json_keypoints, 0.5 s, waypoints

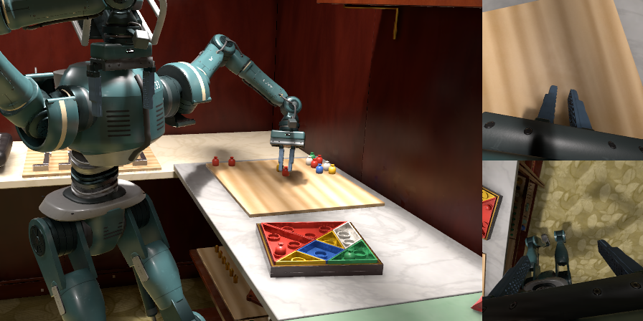R 355 -217 399, 0 0 -100, 0 -100 0, 110. L 167 569 77, 22 -37 -90, -87 -49 -2, 19. Base. Camera 1242 -884 600, -63 73 -27, 75 66 3
{"right": {"points": [355.3, -217.3, 519.4, 355.3, -152.2, 399.5, 355.3, -282.2, 399.4]}, "left": {"points": [140.1, 612.8, 185.1, 149.8, 559.0, 76.5, 184.1, 578.2, 77.2]}, "base": [0.0, 0.0, 0.000]}

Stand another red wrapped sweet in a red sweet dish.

{"right": {"points": [355.4, -217.2, 519.4, 355.4, -152.2, 399.4, 355.4, -282.2, 399.4]}, "left": {"points": [59.9, 718.7, 179.7, 71.2, 665.3, 71.0, 104.6, 685.9, 71.4]}, "base": [0.1, -0.2, 0.000]}
